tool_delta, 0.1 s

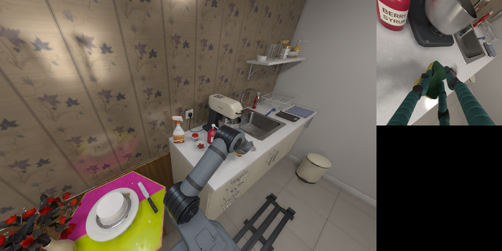R 394 655 715, 34 65 68, 27 -76 59, 38. Base. Camera 1667, 0 54 84, 100 0 0

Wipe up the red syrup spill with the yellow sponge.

R493518513500504497498
